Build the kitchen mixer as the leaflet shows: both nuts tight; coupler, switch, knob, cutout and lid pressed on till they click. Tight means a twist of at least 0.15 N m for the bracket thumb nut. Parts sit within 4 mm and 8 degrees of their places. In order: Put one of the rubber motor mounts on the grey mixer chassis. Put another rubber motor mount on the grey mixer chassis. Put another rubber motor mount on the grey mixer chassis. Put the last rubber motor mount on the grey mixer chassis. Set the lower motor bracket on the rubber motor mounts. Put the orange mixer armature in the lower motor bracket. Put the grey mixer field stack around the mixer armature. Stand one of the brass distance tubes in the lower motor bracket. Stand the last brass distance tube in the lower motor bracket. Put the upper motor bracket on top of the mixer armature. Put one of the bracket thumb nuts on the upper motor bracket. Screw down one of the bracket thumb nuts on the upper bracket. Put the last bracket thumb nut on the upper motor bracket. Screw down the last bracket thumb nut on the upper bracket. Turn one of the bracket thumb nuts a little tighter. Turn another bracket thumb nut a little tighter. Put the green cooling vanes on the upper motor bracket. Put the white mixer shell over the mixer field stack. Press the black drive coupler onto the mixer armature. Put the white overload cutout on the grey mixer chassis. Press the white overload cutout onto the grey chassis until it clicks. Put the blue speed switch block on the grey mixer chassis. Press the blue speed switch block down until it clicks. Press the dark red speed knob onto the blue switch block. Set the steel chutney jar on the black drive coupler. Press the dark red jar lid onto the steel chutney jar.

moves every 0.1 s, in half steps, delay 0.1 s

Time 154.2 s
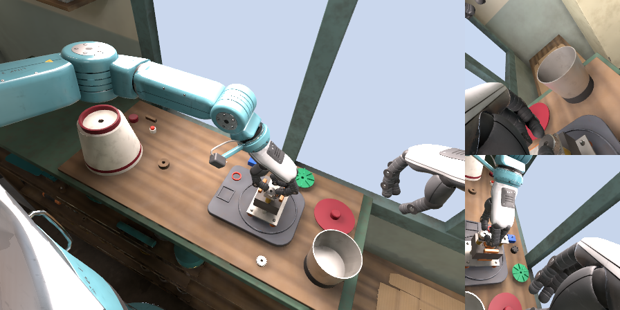C549 R577593304500600500470500595017t515531624i524562626m507563625e562551216 L534631329501600500410501544005t518467606i518438607m506457574e445582359

L500510500500586500500t500500502e551498451
L500510500500584500500i500500502e565480436
L500504500500566500500t500501502
L499496498500540500500
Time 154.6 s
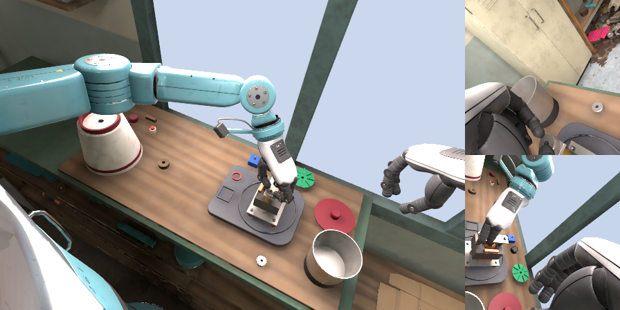C549 R577592304500600500470500595017t515531624i524562626m507563625e562551216 L534631329501600499445501584004t518467606i518438607m506457574e453581351

L501496502501498502500
L499498503501456502500
L497500503500432500500t500500499i500500499
L498498501499424498500
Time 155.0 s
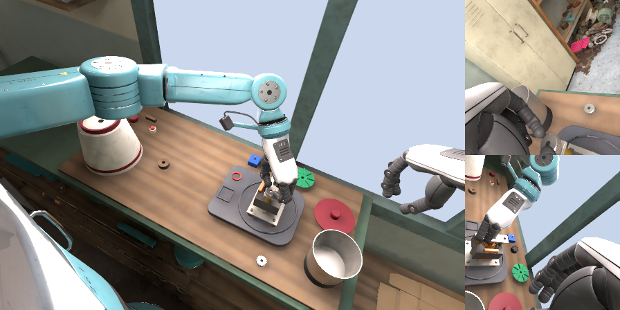C549 R577593304500600500470500595017t515531624i524562626m507563625e563551216 L534630329500600500447500585005t518468607i518438609m506457574e454580350

L501498502499418498500i500501499
L500500500499416498500
L497500499497418499500e477486520
L497500499497424499500e489518506
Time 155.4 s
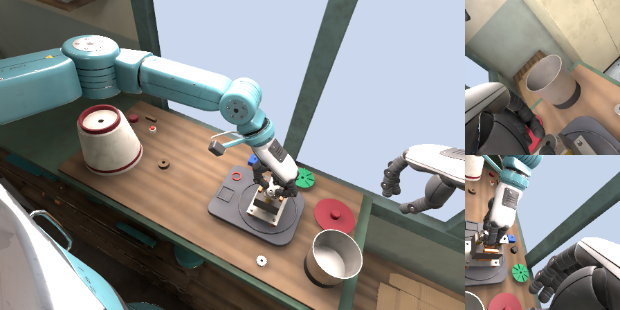C549 R577593304500600500470500595017t515531624i524562626m507563625e562551216 L534630329501600501409500542005t518468606i518438608m506457574e444576361

L500506500499444498500e497536497
L503514501
L501512502500524500500
L500510500501566502500
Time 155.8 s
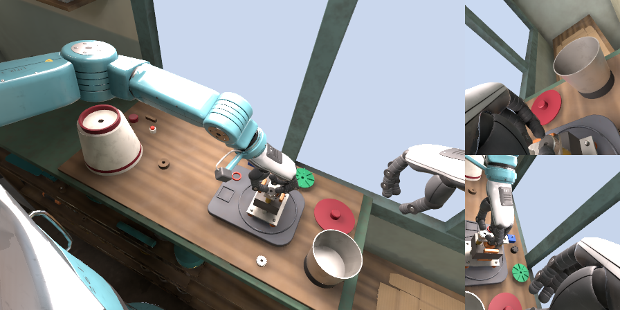C549 R577593304500600500470500595017t515531624i524562626m507563625e562551216 L534631329502600500400502505005t518468606i518439607m506457574e442581361

L501510502501584502500
L503510501501588502500t500500501
L500510500499588503500i499499501
L500510500498588501500i499499502e558494445
